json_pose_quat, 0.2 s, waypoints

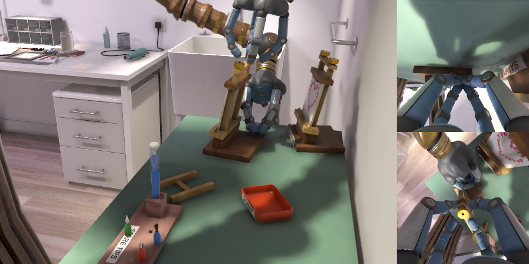R 593 297 1066, -16 6 -99, 0 -100 -6, 43, tips 0 -32 179, 32 0 179, 0 31 179, -32 0 179. L 625 311 855, -11 -74 -67, 77 36 -52, 3, tips 0 11 175, 10 -1 176, -1 -12 177, -11 0 177. Camera 555 -733 1283, -8 92 -39, 100 9 1
{"right": {"position": [0.593, 0.297, 1.066], "rotation": [0.028, -0.996, -0.003, 0.081], "gripper": 0.043, "thumb": [0.000, -0.032, 0.179], "index": [0.032, 0.000, 0.179], "middle": [0.000, 0.031, 0.179], "ring": [-0.032, 0.000, 0.179]}, "left": {"position": [0.625, 0.311, 0.855], "rotation": [0.129, 0.414, 0.814, -0.386], "gripper": 0.003, "thumb": [0.000, 0.011, 0.175], "index": [0.010, -0.001, 0.176], "middle": [-0.001, -0.012, 0.177], "ring": [-0.011, 0.000, 0.177]}}

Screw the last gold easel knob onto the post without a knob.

{"right": {"position": [0.594, 0.297, 1.067], "rotation": [0.045, -0.973, -0.213, 0.075], "gripper": 0.044, "index": [0.033, -0.001, 0.179], "middle": [0.000, 0.032, 0.179]}, "left": {"position": [0.624, 0.310, 0.853], "rotation": [0.128, 0.414, 0.814, -0.386], "gripper": 0.000, "thumb": [0.000, 0.010, 0.175], "index": [0.004, 0.000, 0.173], "middle": [0.000, -0.003, 0.172], "ring": [-0.004, 0.000, 0.172]}}
